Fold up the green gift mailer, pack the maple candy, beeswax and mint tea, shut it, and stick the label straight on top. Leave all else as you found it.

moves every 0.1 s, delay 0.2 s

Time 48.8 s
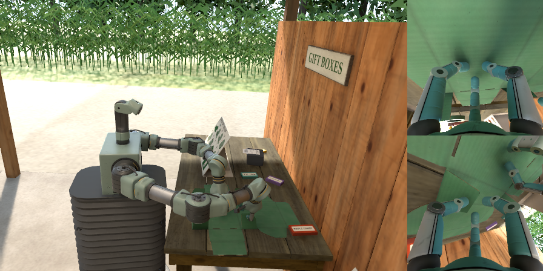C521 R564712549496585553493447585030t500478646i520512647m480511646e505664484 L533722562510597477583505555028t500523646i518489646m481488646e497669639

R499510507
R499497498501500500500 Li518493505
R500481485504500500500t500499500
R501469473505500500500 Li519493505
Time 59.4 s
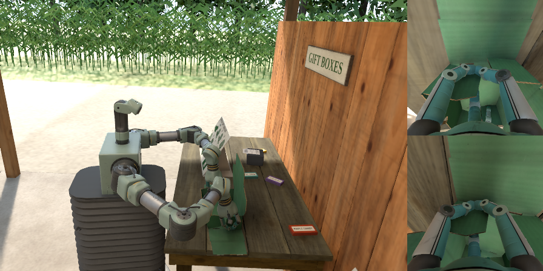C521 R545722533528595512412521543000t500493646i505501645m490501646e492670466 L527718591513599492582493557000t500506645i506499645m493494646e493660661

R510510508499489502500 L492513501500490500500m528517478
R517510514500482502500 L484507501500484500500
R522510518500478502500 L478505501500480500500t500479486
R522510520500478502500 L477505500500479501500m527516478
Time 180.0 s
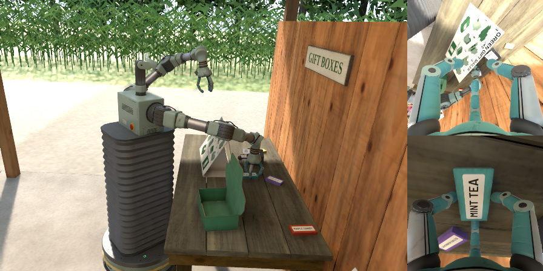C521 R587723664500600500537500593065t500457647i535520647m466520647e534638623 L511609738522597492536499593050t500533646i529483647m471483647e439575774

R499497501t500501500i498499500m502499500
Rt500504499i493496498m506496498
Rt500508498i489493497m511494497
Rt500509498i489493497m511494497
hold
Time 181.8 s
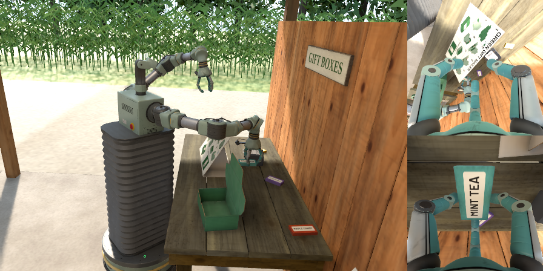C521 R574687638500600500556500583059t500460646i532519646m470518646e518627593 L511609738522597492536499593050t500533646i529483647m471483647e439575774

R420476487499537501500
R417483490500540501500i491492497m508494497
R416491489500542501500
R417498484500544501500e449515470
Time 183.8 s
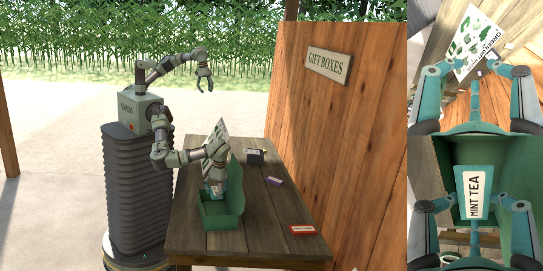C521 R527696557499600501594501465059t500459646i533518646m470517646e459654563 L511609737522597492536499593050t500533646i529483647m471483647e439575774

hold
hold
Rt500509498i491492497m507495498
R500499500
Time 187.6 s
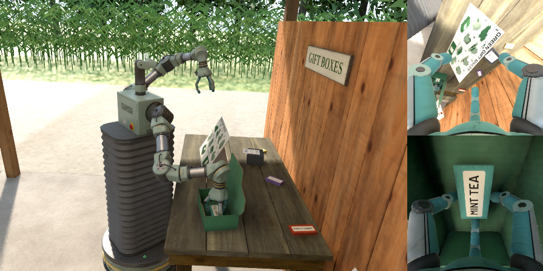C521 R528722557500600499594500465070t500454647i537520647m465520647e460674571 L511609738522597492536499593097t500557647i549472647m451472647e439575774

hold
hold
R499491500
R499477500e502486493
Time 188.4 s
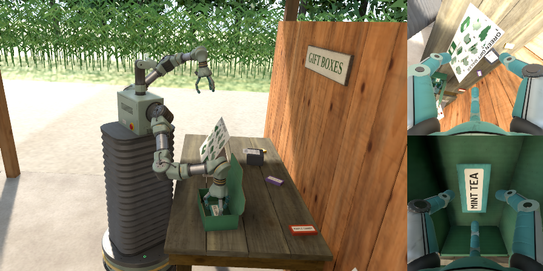C521 R529715557500600499594500465084t500450647i544525647m457525647e460671570 L511609738522597492536499593097t500557647i549472647m451472647e439575774

R498446505e501457485
R498438512e501450485
R496437527e500449487
R494442546e498448489
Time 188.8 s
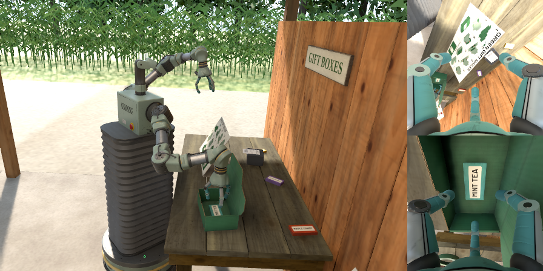C521 R528697558500600499594500466084t500450647i544525647m457525647e460655564 L511609738522597492536499593097t500557647i549472647m451472647e439575774

R492454564e499454492
R490466575e503461495
R489476581e511468498
R489482584e518472500
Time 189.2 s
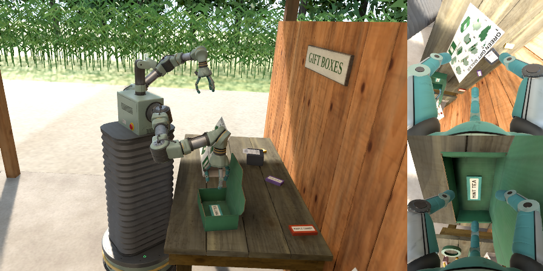C521 R526681574500600499594499466084t500450647i544525647m457525647e459640560 L511609738522597492536499593097t500557647i549472647m451472647e439575774

R489487585e527476502
R488491585e536480504
R489494571
R492497546
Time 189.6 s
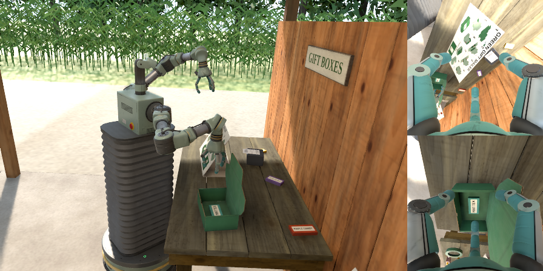C521 R522677601500600499594500466084t500450647i544525647m457525647e466631561 L511609738522597492536499593097t500557647i549472647m451472647e439575774

hold
hold
hold
R499498500501500500500
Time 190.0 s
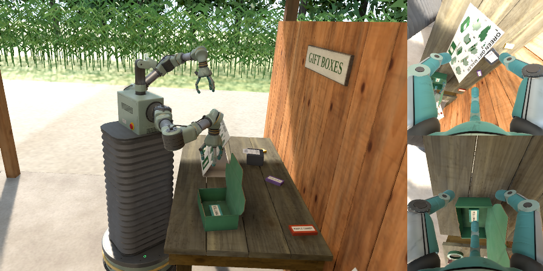C521 R520676612500600499594500466084t500450647i544525647m457525647e472628562 L511609738522597492536500593097t500557647i549472647m451472647e439575774

hold
R499498501
L498499502
hold
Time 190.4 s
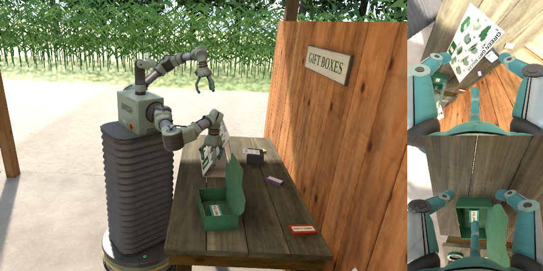C521 R520676612500600500594500466084t500450647i544525647m457525647e472629562 L511609737522597492536499593097t500557647i549472647m451472647e439575774

L497499501
hold
hold
hold
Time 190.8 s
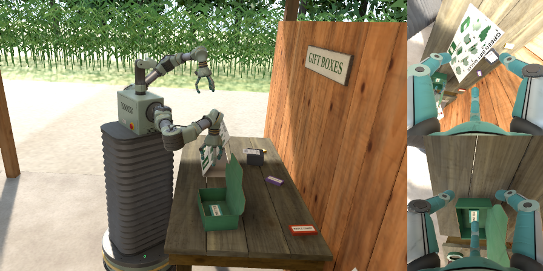C521 R520676612500600500594500466084t500450647i544525647m457525647e472629562 L511609738522597492536499593097t500557647i549472647m451472647e439575775

hold
B500501497
B500502491
B499504484
B499505478
B499507471
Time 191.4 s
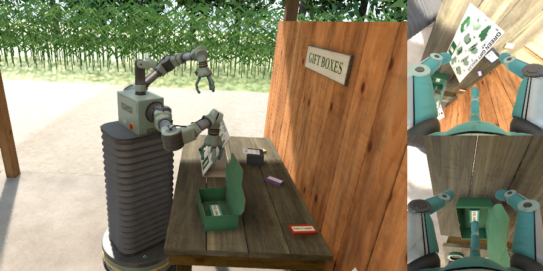C521 R519676611499600500593500464084t500450647i544525647m457525647e469629562 L511609737522597492537499593097t500557647i549472647m451472647e440575775

B499508465
B498510458
B498511453
B498512447
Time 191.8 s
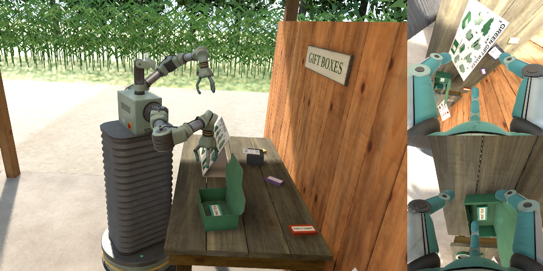C521 R510676603500600500590500457084t500450647i544525647m457525647e454629558 L513609729521597490545499589097t500557647i549472647m451472647e446575773

B498514442
B498515436
B498516431
B498517427
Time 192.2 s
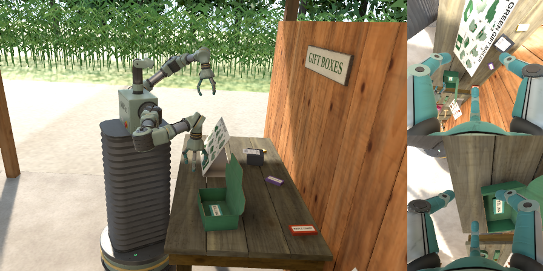C521 R495676593500600500584500445084t500450647i544525647m457525647e437629556 L514609718520597487556499583097t500557647i549472647m451472647e453575770

B498518423
B498519420
B498520416
B498521414
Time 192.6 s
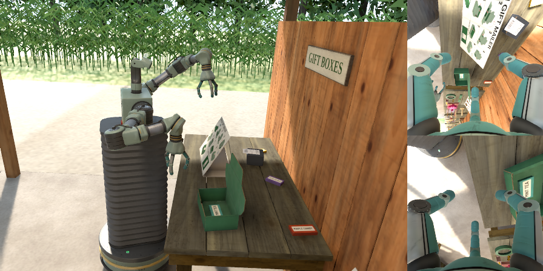C521 R466676581500600500569500428084t500450647i544525647m457525647e397629559 L513609698516597483574499568097t500557647i549472647m451472647e467575762

B498521411
B498521410
B497521408
B497522408
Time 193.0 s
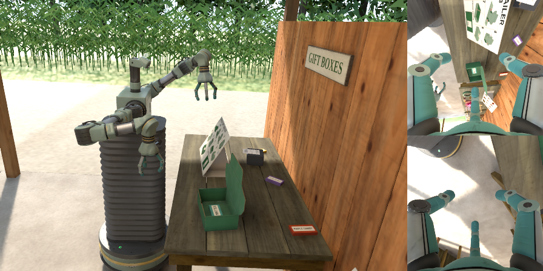C521 R433676575500600500550500413084t500450647i544525647m457525647e360629571 L507609678512597479588499548097t500557647i549472647m451472647e478575750

B498522408
B498522408
B498521408
B497521410
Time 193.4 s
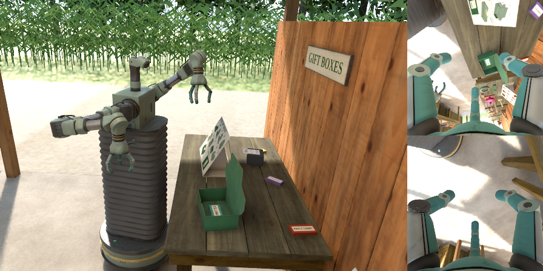C521 R402676577500600500529500404084t500450647i544525647m457525647e334629586 L497609660507597477596499527097t500557647i549472647m451472647e484575740

B498521412
B498521414
B498520416
B498519419
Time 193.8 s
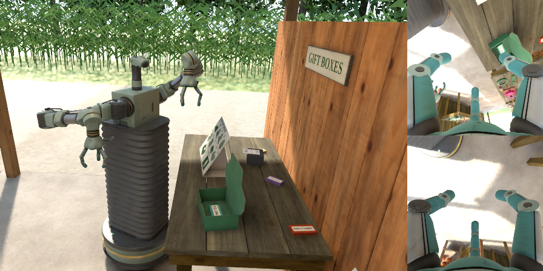C521 R366676589500600500501500400084t500450647i544525647m457525647e300629621 L480609642500597476600499499097t500557647i549472647m451472647e490575721

B498518423
B498517427
B498516432
B498515436
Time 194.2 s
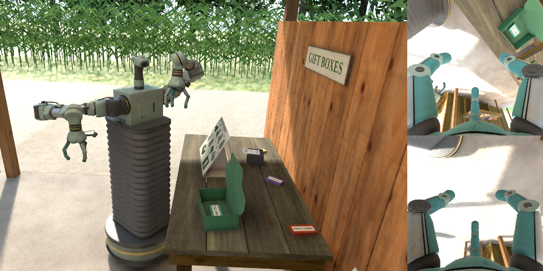C521 R340676606500600500479500402084t500450647i544525647m457525647e283629651 L463609632495597477597499477097t500557647i549472647m451472647e490575707

B498514442
B498512447
B498511453
B499509458
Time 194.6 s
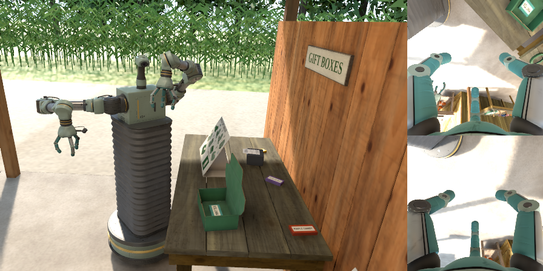C521 R325676621500600500464500407084t500450647i544525647m457525647e276629670 L450609627491597478592499462097t500557647i549472647m451472647e489575698

B499508465
B499507471
B499506478
B499504484
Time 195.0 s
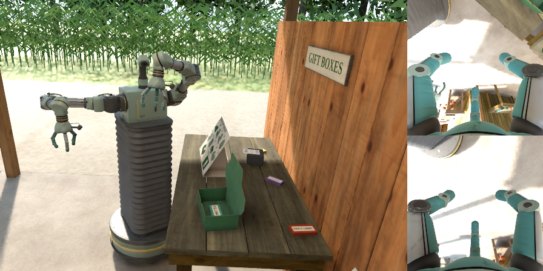C521 R313676635500600500452500412084t500450647i544525647m457525647e272629692 L439609625489597479587499450097t500557647i549472647m451472647e486575690

B500502491
hold
hold
hold
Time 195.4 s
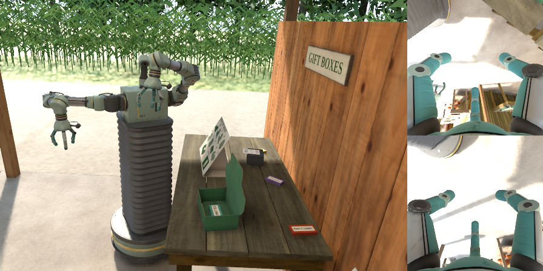C521 R311676640500600500448500414084t500450647i544525647m457525647e271629696 L436609625488597480585499447097t500557647i549472647m451472647e486575688

hold
hold
L524490510500500499500
L548482518501500499500
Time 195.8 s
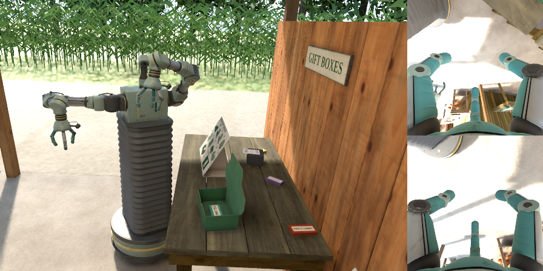C521 R311676639500600500448500414084t500450647i544525647m457525647e271629696 L436609624488597480585499447097t500557647i549472647m451472647e486575688

L569479528501500498500
L577482536502500498500
L577488541502500498500
L576492544502499497500
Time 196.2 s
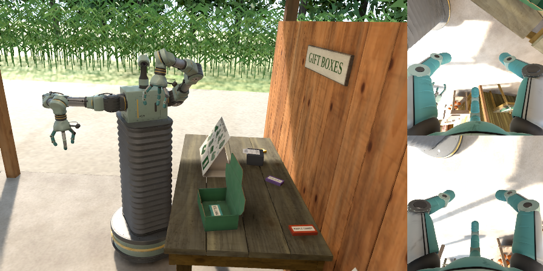C521 R310676639500600500448500414084t500450647i544525647m457525647e271628696 L449605630489597480585499447097t500557647i549472647m451472647e497572697

L574495546503499497500
L573498547
L573500548503500497500
L573503548503500497500
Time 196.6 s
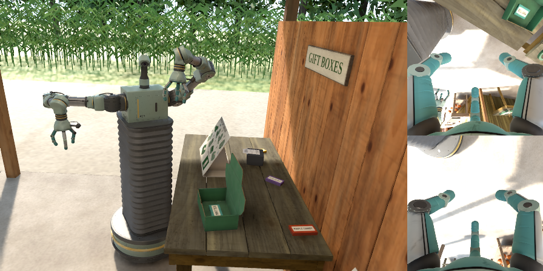C521 R311676640500600500448500414084t500450647i544525647m457525647e271629696 L473602644492598482585498447097t500557647i549472647m451472647e513571713

L573504549503500497500
L572506549503499497500
L572507550502499497500
L571509550502500497500
